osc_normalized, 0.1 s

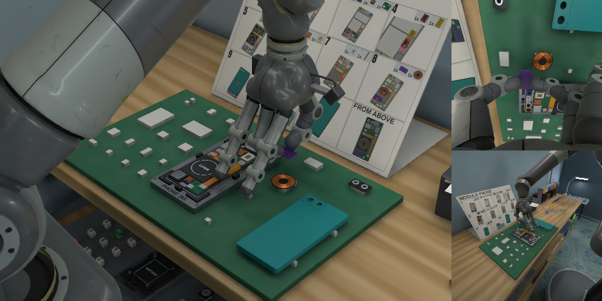R 600 158 51, 0 0 -100, -100 -9 0, 12, tips 0 -20 158, 30 118 163, 0 15 160, -30 115 165. Base. Camera -72 -533 692, 52 65 -55, 77 -63 -2

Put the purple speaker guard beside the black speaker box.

[-0.137, 0.066, 0.000, 0.000, 0.000, 0.000, 0.87, 0.000, 0.000, 0.000, 0.000, 0.000, 0.000, 0.000, 0.000, 0.000, 0.000, 0.000, 0.000, 0.000, 0.000, 0.000]
